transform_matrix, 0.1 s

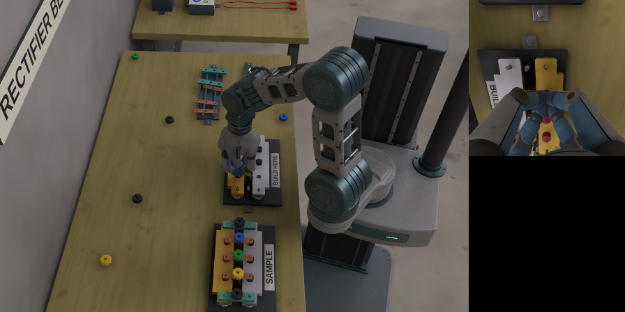R 97 -326 67, 0 -1 -100, -50 -86 1, 0, tips 0 -8 158, 6 0 157, 0 7 158, -5 0 155. Base. Camera 959 -83 1122, -64 -19 -75, -29 96 1
matrix: 0.865 -0.502 -0.001 0.097 -0.502 -0.865 -0.009 -0.326 0.004 0.008 -1.000 0.067; gripper: 0.000; thumb: 0.000 -0.008 0.158; index: 0.006 0.000 0.157; middle: 0.000 0.007 0.158; ring: -0.005 0.000 0.155
base: 0.000 0.000 0.000

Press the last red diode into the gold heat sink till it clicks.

matrix: 0.864 -0.503 0.000 0.097 -0.503 -0.864 -0.007 -0.325 0.004 0.005 -1.000 0.069; thumb: 0.000 -0.001 0.155; index: -0.003 0.000 0.153; middle: 0.000 -0.002 0.153; ring: -0.001 0.000 0.153
